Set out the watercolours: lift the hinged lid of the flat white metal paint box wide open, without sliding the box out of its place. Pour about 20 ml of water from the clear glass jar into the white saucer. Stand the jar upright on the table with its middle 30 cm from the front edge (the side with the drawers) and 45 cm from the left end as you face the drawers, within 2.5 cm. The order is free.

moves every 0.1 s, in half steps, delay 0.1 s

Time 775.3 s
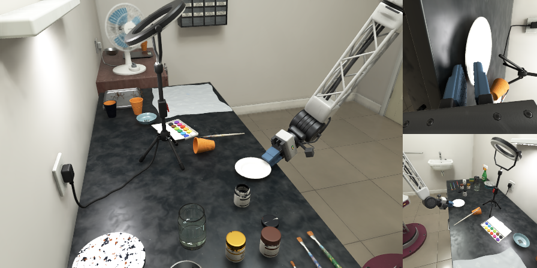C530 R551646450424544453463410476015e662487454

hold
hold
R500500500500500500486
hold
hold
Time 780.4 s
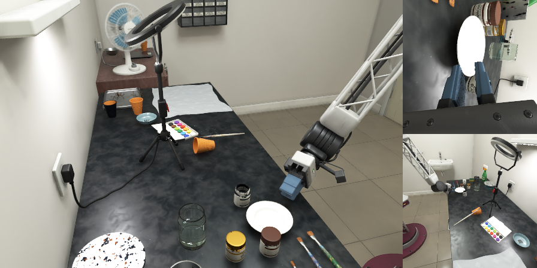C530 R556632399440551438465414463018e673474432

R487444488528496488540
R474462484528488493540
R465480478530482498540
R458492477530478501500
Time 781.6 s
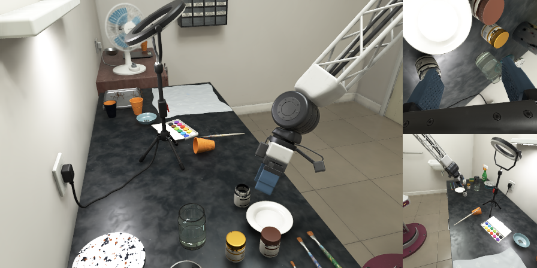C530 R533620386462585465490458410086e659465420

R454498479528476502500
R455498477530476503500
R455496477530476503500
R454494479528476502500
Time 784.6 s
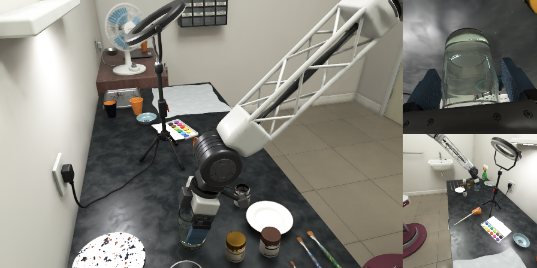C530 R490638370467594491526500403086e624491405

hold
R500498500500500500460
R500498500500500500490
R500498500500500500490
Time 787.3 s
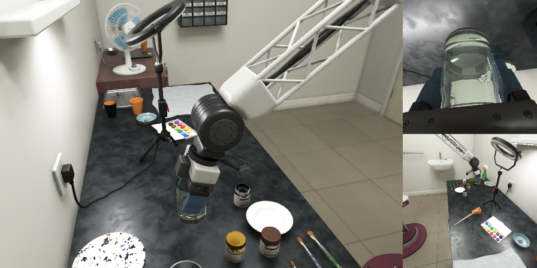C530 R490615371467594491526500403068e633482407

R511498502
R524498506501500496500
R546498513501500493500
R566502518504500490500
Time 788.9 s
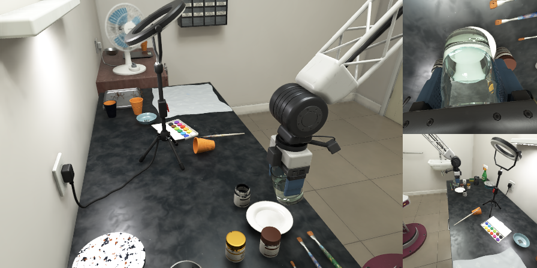C530 R553617387501600500526500403068e665461415

R550522514506500476500
R529530508508500471500
R507538501508500469500
R496544499509500467500
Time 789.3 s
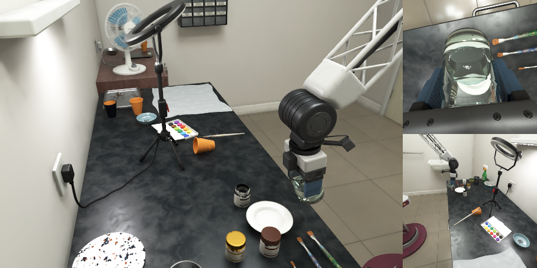C530 R562622390519598505526500403068e659464414

R490544499509500470500
R491538497508500471500
R494530497506500473500
R496526499506500476500
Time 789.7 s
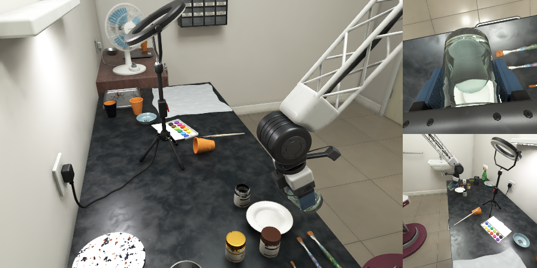C530 R561631389540591511526500403068e644474410

R500520500507500481500
R500514500505500486500
R500506500502500489500
R500504500503500491500
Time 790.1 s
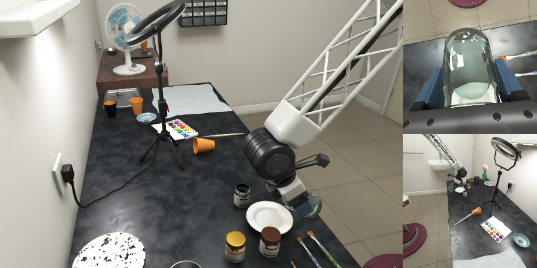C530 R561635389552584514526500403068e638479408

hold
hold
hold
R500498500
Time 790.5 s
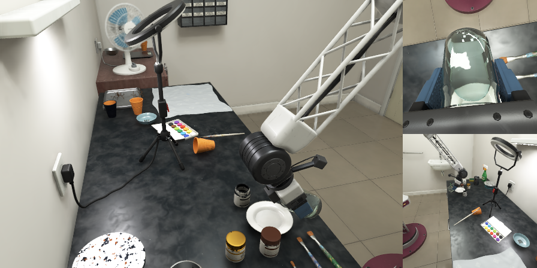C530 R561636389554583515526500403068e637480408

hold
hold
hold
hold
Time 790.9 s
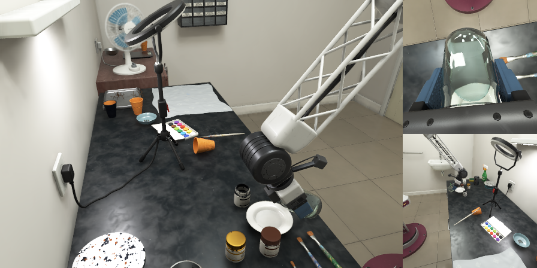C530 R561636389554583515526500403068e637480408

hold
hold
hold
hold
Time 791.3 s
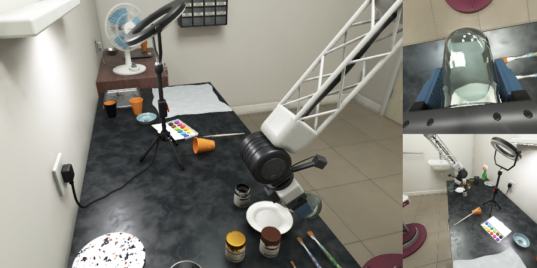C530 R561636389554583515526500403068e637480408

R500498500501500496500
R500500500501500493500
R500502500502500489500
R500502500505500483500
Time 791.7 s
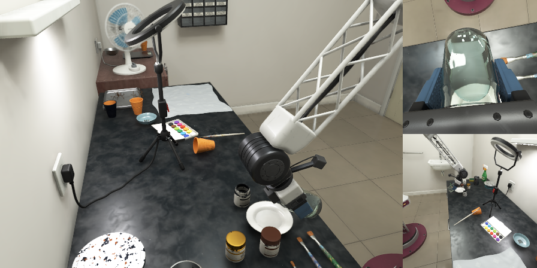C530 R561636389556581515526500403068e635481408

R500502500506500479500
R500500500505500477500
R500498500505500480500
R500498500505500483500
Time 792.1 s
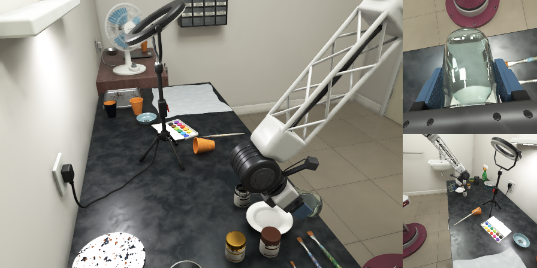C530 R561636390568571518526500403068e629486406

R500498500504500487500
R499498499503500491500
hold
hold
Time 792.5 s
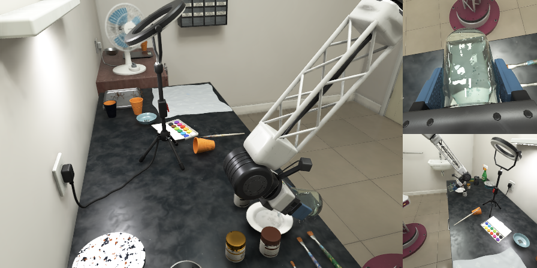C530 R561636389573565520526500403068e627489405

hold
hold
R500498500499500501500
R500500500499500507500
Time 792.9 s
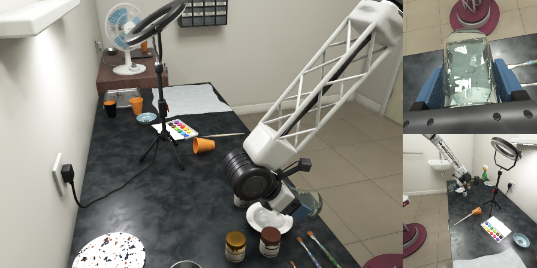C530 R561636389573565520526500403068e627488406

R499500501495500517500
R500500500492500526500
R500494500492500531500
R500490500491500533500
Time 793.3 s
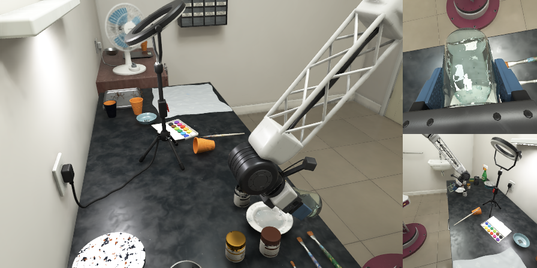C530 R561637389563576517526500403068e633482407

R497482500491500533500e546452513
R497478500492500529500
R497478500493500519500
R499482499496500510500
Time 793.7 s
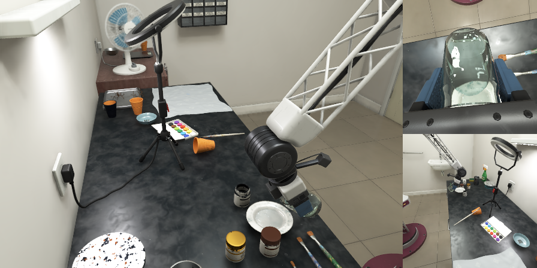C530 R560633389544589512526500403068e643474410

hold
R500496500
hold
hold
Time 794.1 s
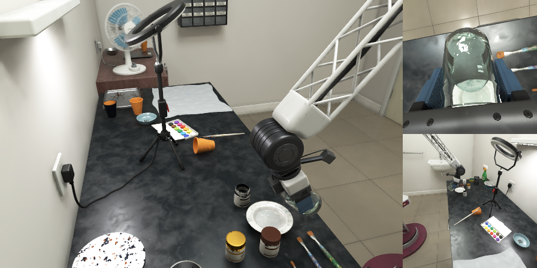C530 R560632389541590511526500403068e644473410

hold
hold
hold
R500500500
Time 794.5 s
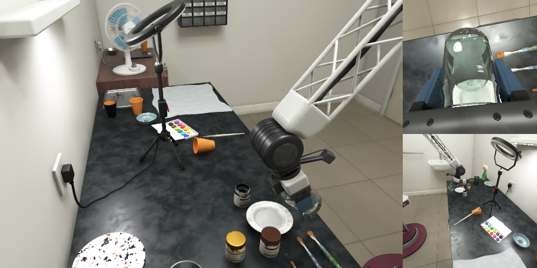C530 R560632389541590511526500403068e644473410

hold
hold
hold
hold
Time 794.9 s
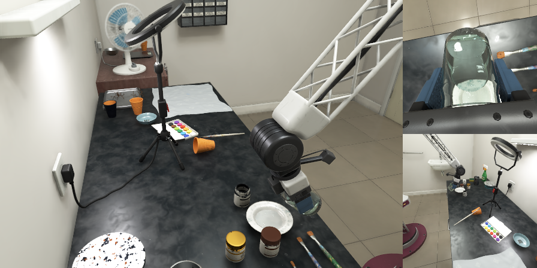C530 R560632389541590511526500403068e644473410

hold
hold
R500492500499500504500
R503484500499500510500
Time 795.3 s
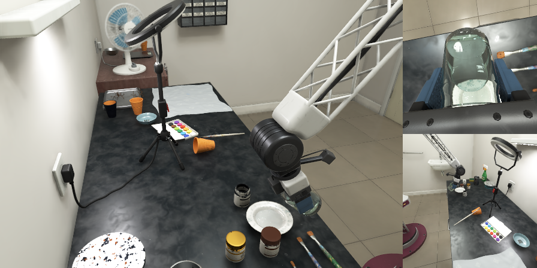C530 R560632389541591511526500403068e644473410

R507472501496500519500
R509464503494500524500
R507454504491500530500
R503452503491500533500
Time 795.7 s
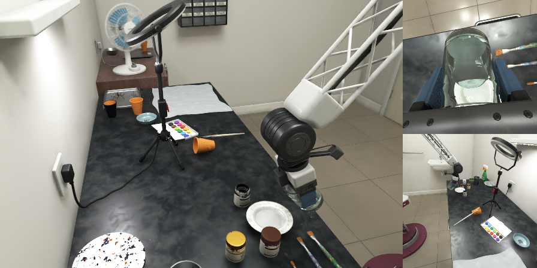C530 R562626390527596507526500403068e656465413

R486456503492500531500
R465466502492500529500
R439478503494500524500
R418486505494500521500
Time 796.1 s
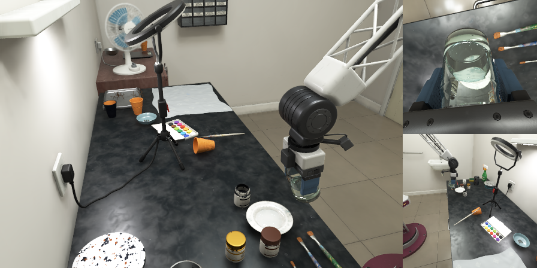C530 R557618390504600501526500403068e664460416

R405494507493500519500
R400496504495500520500
R398498503495500520500
R397496505495500520500
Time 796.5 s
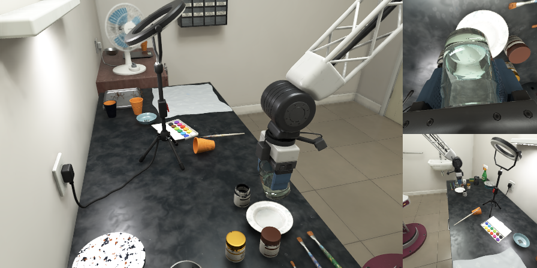C530 R536617391489599497526500403068e656465417

R398498506495500520500
R400496504495500520500
R404502503495500517500
R410510506496500516500
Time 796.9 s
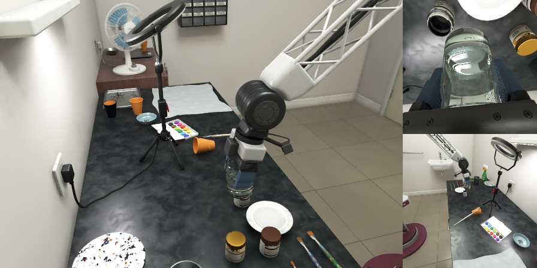C530 R515617393475597493526500403068e646471417

R424526508496500513500
R441540507497500509500
R459552505
R473558505
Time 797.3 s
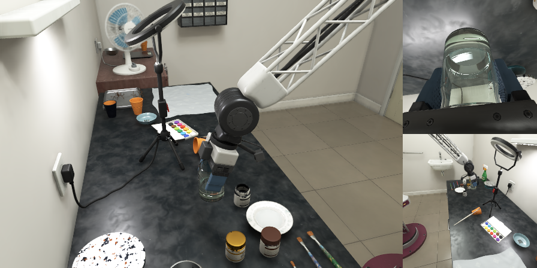C530 R500623394467594491526500403068e635479417

R486556503
R494548500
R499534501
R501526501
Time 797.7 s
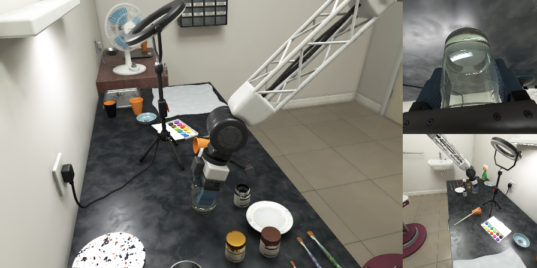C530 R497635395467594491526500403068e629484417

R500514500
hold
R500498500
hold
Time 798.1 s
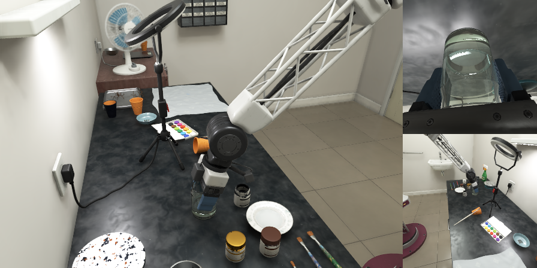C530 R497638395467594491526500403068e628485417

hold
R500492500
R501482499
R501466499
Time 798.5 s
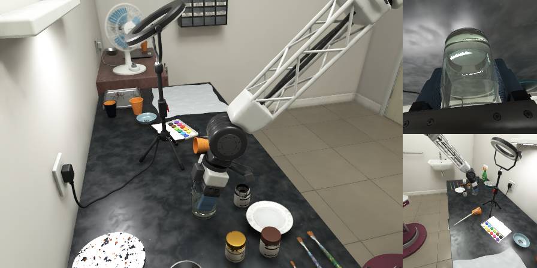C530 R497637395467594491526500403068e629485417

R504452498
R510440498
R520436497
R538438495500500497500
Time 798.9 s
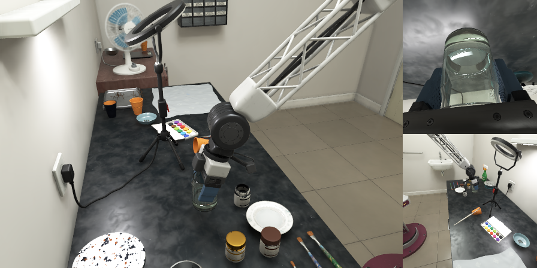C530 R498626394467594491526500403068e636479417

R555450494501500493500
R569466494504500490500
R582482495504500487500
R592494496505502483500
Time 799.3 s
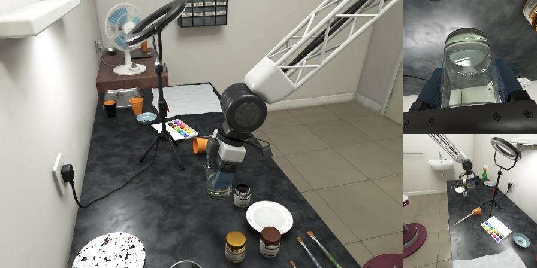C530 R511617393472596493526500403068e647470417

R599498497505500480500
R600502496505500480500
R597502496505500480500
R597502496505500480500
